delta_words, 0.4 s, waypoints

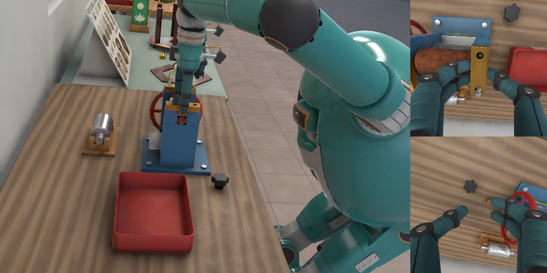R 10 421 1278, 0 100 -1, 43 -1 -91, 33, tips 0 -25 144, 12 26 146, -12 25 146. L 0 411 1009, 0 100 3, 11 3 -99, 21, tips 0 20 146, 12 -18 147, -12 -19 147. Base. Camera 590, 5 44 90, 99 -12 0

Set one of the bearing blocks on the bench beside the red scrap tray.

R right 11 up 56 near 22 cw 19 open 9t500494501i500504501m500504501 L up 11 near 1 tipaway 0 close 18t500466482i500524489m500526489 B500500500
